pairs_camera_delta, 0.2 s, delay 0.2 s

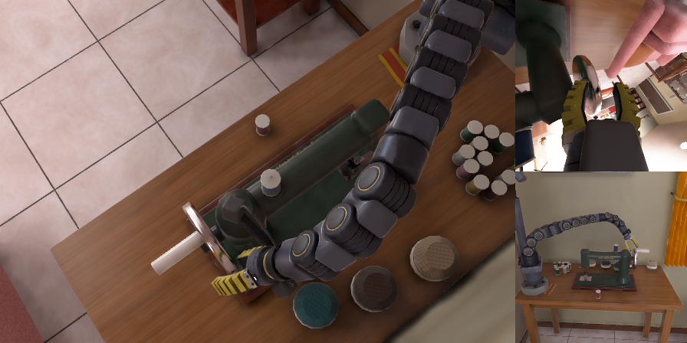R -31 145 712, -58 27 77, -60 50 -62, 37. Camera 941, -4 -31 -95

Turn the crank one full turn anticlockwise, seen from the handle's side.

position x=-8 y=-4 z=+21 rotation rx=-0.2 ry=+0.0 rz=+0.1 grip=-2
